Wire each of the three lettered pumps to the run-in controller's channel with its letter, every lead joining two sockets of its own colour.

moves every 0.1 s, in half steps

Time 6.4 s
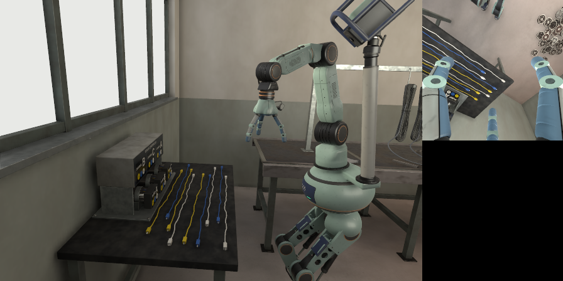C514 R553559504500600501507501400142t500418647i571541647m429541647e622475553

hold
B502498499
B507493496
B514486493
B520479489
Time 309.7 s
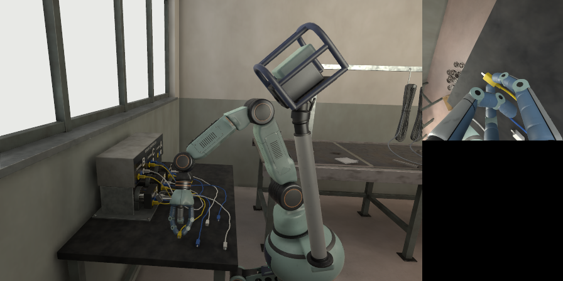C514 R475638462498592460503540592019t500528602i512500648m488502648e546533504

R486418539500524500500
R483414551500528500500
R482416559498530500500
R478422568498532500500
R481430573500530498500
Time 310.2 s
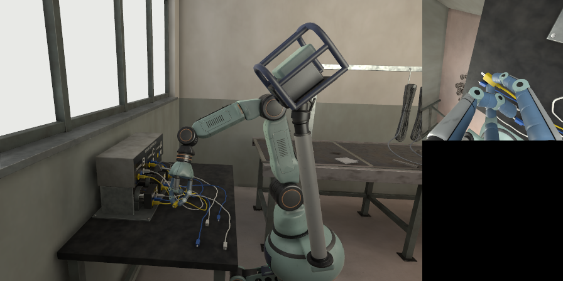C514 R469616477487591461528541587019t500528602i512500648m488502648e558529507

R479444582500530498500
R480458589500532500500
R482472597500532500500
R483482603502530500500
R483488605502530500500
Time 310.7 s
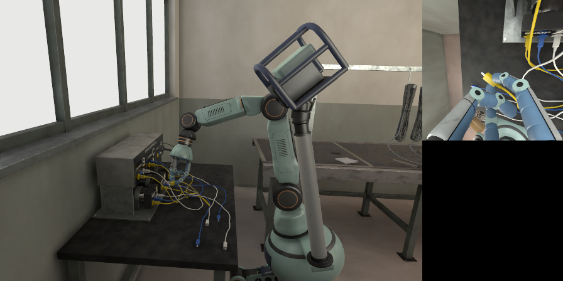C514 R464607503477591466552541575019t500528602i512500648m488502648e562528507

R483488607500532502500
R485488609500532500500
R483488607502532500500
R483490605502532500500
R483490605500532500500
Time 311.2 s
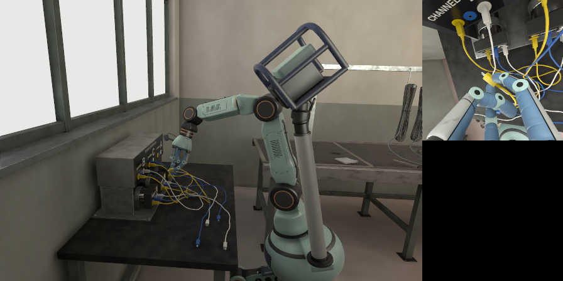C514 R459603532467591474571542556019t500528602i512500648m488502648e557529509

R483490607500532502500
R481492607502532502500
R481494607502532500500
R481496607500532500500
R481496607500532502500
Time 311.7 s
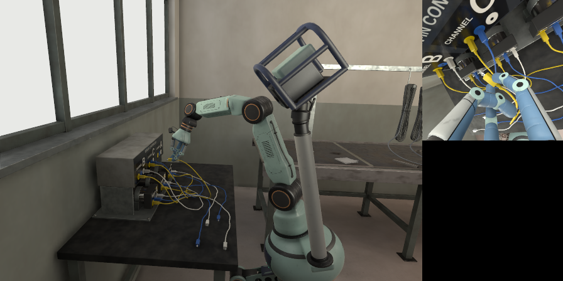C514 R454602562461591484585542532019t500528602i512500648m488502648e548533517

R481498605502530502500
R479498606502532500500
R479500604500532500500
R478506592500530502500
R475514576502528502500
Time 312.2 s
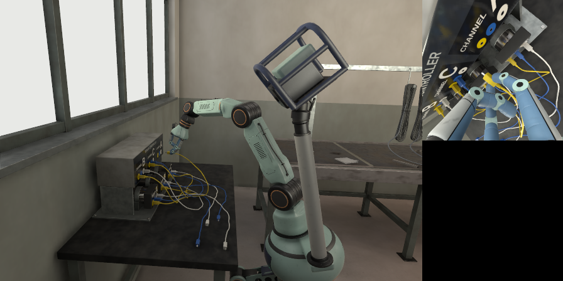C514 R449602589457590496590543507019t500528602i512500648m489502648e538540530

R469522548502522502500
R466526528502518500500
R469520512500512500500
R474514504
R482506501
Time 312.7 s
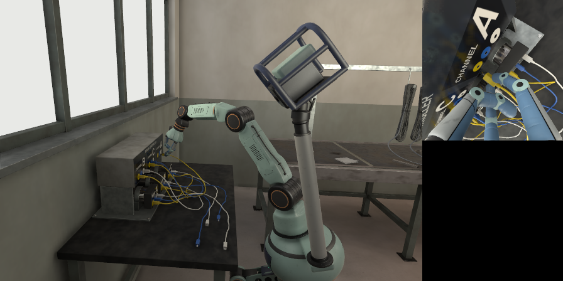C514 R441607595457590501590543497019t500528602i512500648m489502648e532546536

R490502501
hold
R498500500
hold
hold
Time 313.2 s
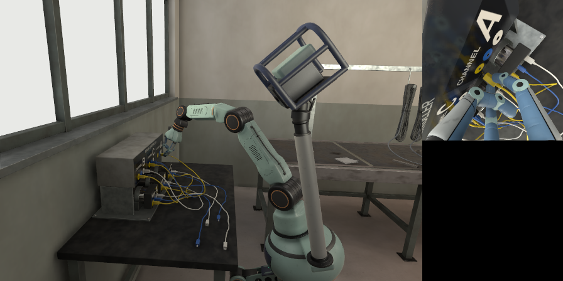C514 R440607595457590501590543497019t500528602i512500648m489502648e531547536

hold
hold
hold
R496502500502500496500
R492502503501500492500
R486502503
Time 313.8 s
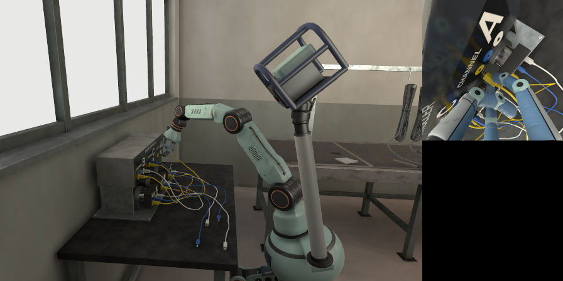C514 R439608596460592502592540497019t500528602i512500648m489502648e530549537

R486502501500500496500
R488500501
R488498501
R486496501
R484498501
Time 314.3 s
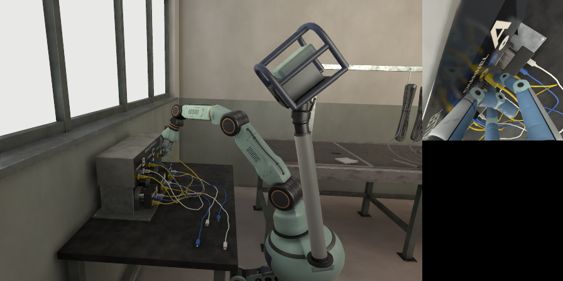C514 R436607596462592502592538497019t500528602i512503648m489505648e527552539

R488502501
R494504500
R500504498
R502504498
hold
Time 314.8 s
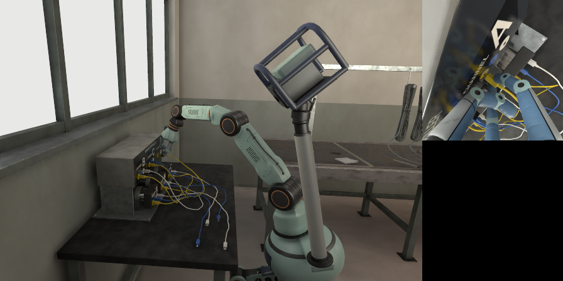C514 R436608596462592502592538497020t500528602i512503648m488505648e527552539

R500502500
hold
hold
Ri503503500m497502500
Ri510506500m493504500
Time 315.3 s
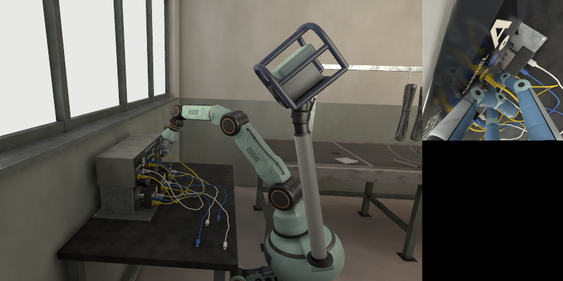C514 R436608596461592502592539497022t500528602i513504648m487506649e527552539

Ri511507499m490506500
Ri511506499m493504500
Ri501502500m499501500
Ri496500500m503499499
Ri494499500
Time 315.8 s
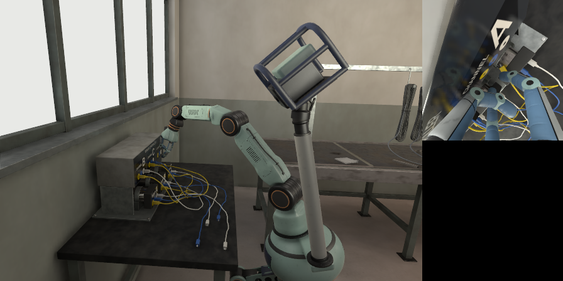C514 R436608596461592502592539497031t500528602i520510647m482509648e527552539

Rm502500499
hold
hold
R504500500500500506500i499500500
R510500501499502512500
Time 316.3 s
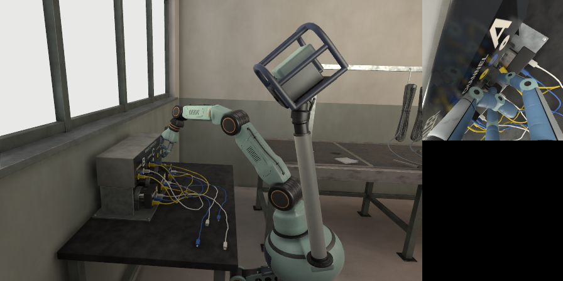C514 R436608596459591502591541497029t500528602i517509647m483509647e528551539

R516500501499504520500
R518504501502504524500
R516504499501502520500
R512504501501502514500
R506502502
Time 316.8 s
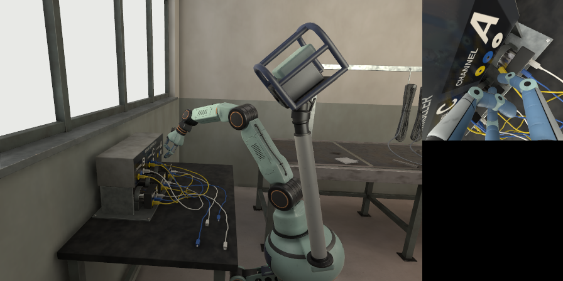C514 R440609596444583504583556495028t500528602i517509647m483509647e535543533

hold
hold
hold
Ri487493497m513493497
hold
hold
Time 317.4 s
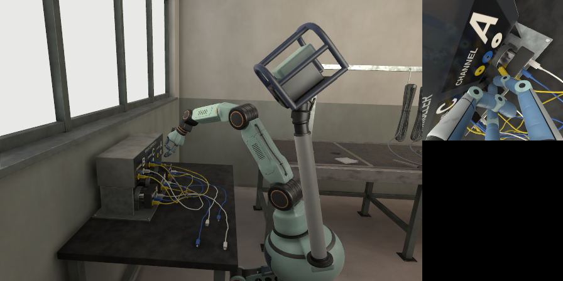C514 R440609596444583504583556495014t500528602i507504645m493504645e536543533

hold
hold
hold
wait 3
R498502500
R496504500
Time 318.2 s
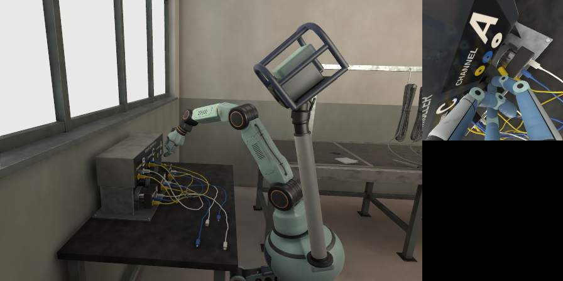C514 R440609596444583504583556495013t500528602i507503645m493503645e536543533

R490504501
R486504501
R484502501
R484500501
R484498501
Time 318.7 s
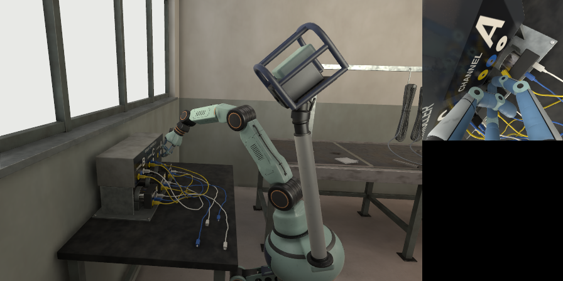C514 R436609596444583503583556495013t500528602i507503645m493503645e533545535

R486498501
R492500501
R498500500500500496500
R504500500499500486500
R508502499499500480500
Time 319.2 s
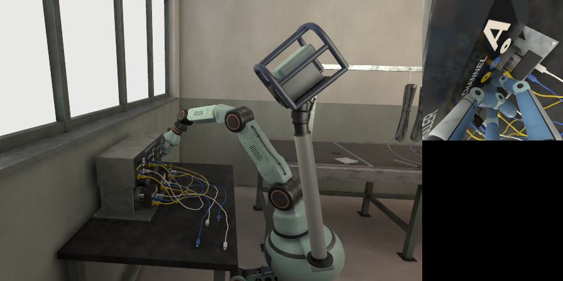C514 R435609596448586503585552495013t500528602i507503645m493503645e531547536

R508502499499500482500
R506502500499500486500
hold
hold
hold
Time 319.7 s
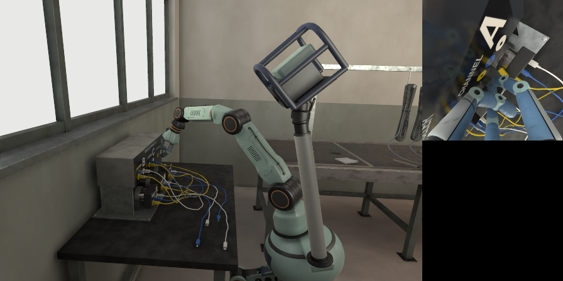C514 R436610596457590503590543495013t500528602i507503645m493503645e529549538

Ri510507501m490507501
hold
hold
hold
hold
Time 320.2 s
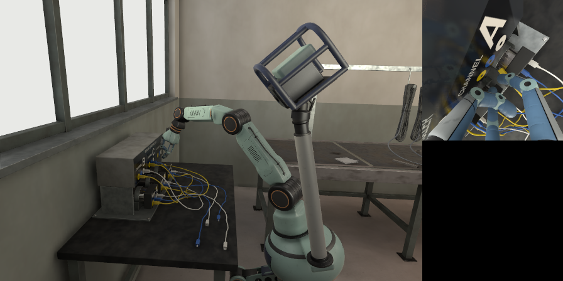C514 R436610596457590503590543495028t500528602i516510646m484510646e529549538

hold
hold
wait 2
R504508500500510498500
R508516501500518498500
R512522501500526498500
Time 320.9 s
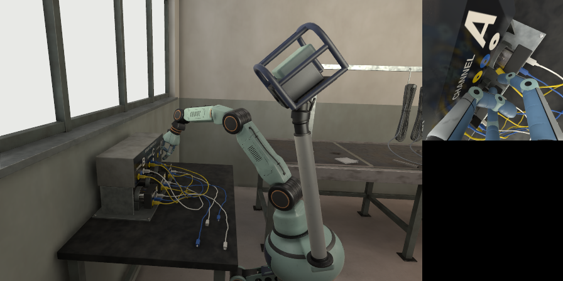C514 R437612597458591506590542486029t500528602i516510646m483510646e529549537

R516526503500532496500
R514524501498530496500
R508518501498522498500
R504508500500512500500
R502502500
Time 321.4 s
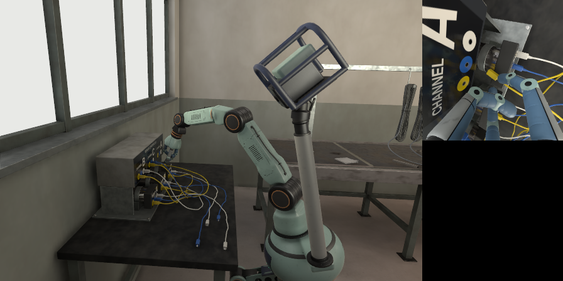C514 R440617597462591514586540468029t500528602i516510646m483510646e530547534

hold
hold
hold
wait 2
R496508502
R490514505
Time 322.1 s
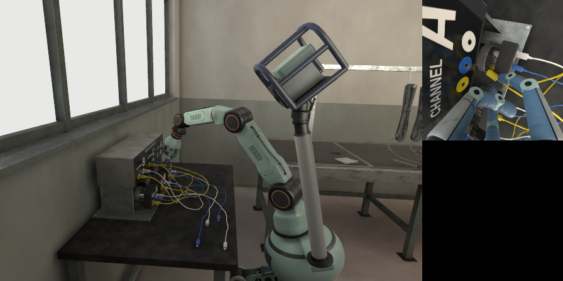C514 R440618598462592514586540469029t500528602i516510646m483510646e530547534

R486520505
R486522505
R488520505
R492516503
R496510500
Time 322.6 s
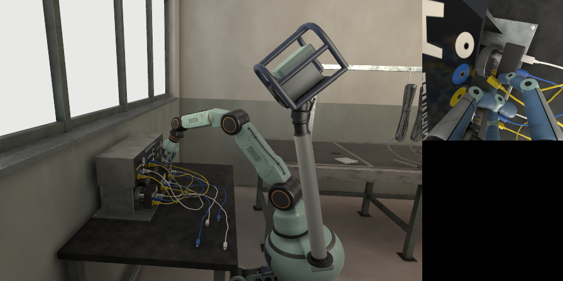C514 R437622599462592514586540469029t500528602i516510646m483510646e527550536

R498508500
hold
R500502500500498500500
hold
hold
hold
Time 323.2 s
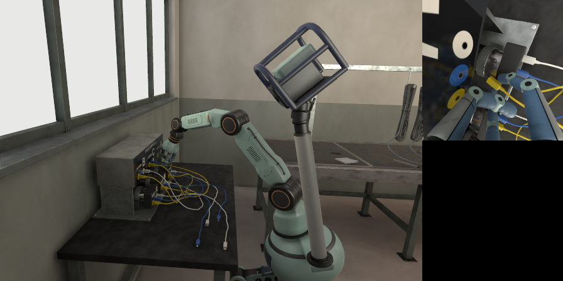C514 R437623599462591513586540469029t500528602i516510646m484510646e527550536

hold
Ri491495500m509495500
Ri487492498m513492498
hold
Ri485492495m515492494
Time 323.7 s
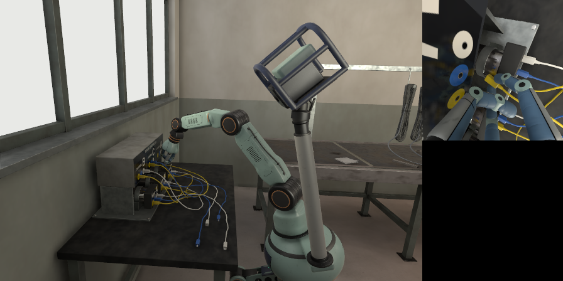C514 R437623599462591513586540469020t500528602i512504648m488504648e527550536

Ri481493491m518493491
Ri481495491
Rm518497492
Ri482498492m518498492
hold
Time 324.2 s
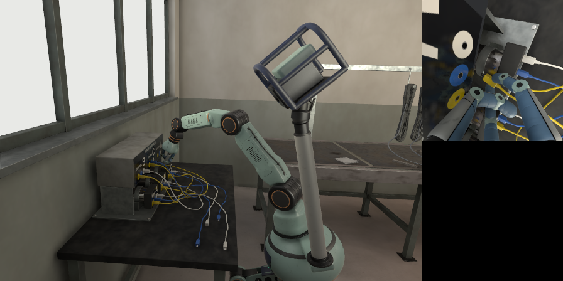C514 R437623599462591513586540469019t500528602i511501648m488501648e527550536

hold
R502496500
R506490500
R512482499500498500500
R516474497500494500500
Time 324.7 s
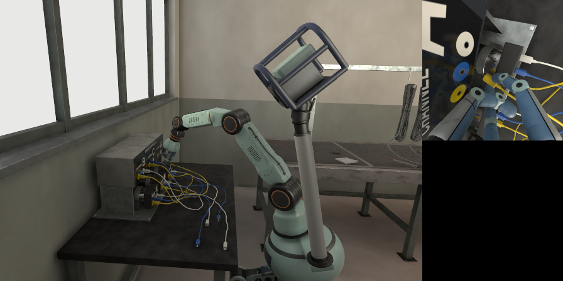C514 R438621598462591513587540470019t500528602i511501648m488501648e528549536

R518468495500486498500
R516464493500480496500
R510464493500474496500
R503464492500472496500
R500468494500476496500
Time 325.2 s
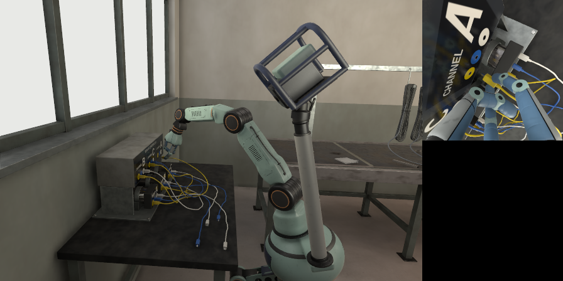C514 R441611596463593505592538489019t500528602i511501648m488501648e530548536

R498474496500484496500
R494484498500492498500
R494490500
R496494500
hold
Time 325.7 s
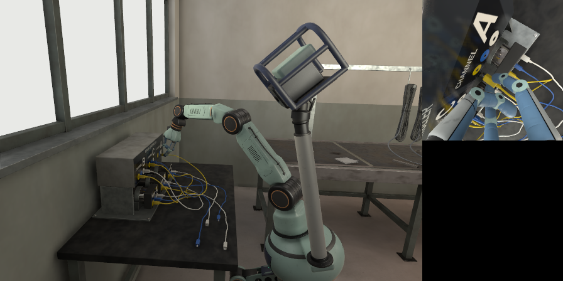C514 R440607596464593503593536494019t500528602i511501648m488501648e529549538

hold
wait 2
R496502500500500502500
R490504501498502504500
R486506499498502504500
R486504499500502504500
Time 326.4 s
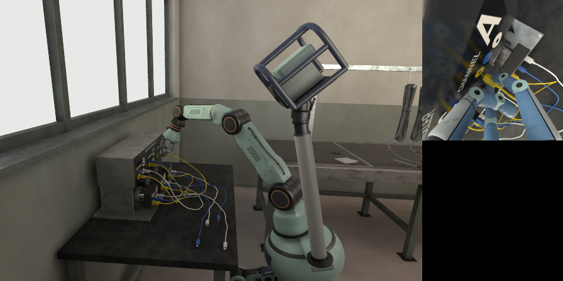C514 R438608596461592503592539493019t500528602i511501648m488501648e528550538

R486500499
R486498501
R486498501
R484498501
hold
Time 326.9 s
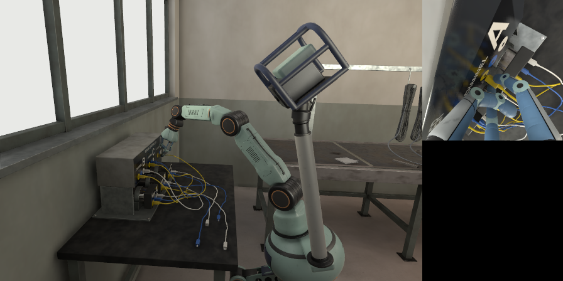C514 R435608596461592503592539493020t500528602i511504649m488505649e527552539

R492504501
R498504498
R502506498
hold
hold
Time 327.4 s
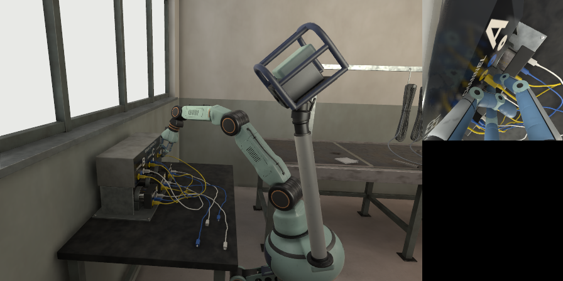C514 R435608596461592503592539493019t500528602i511504648m488504648e527551539

hold
hold
Ri502502499m497502500
Ri510506500m493504500
Ri511507499m491506500
R500500500i512507500m492505500
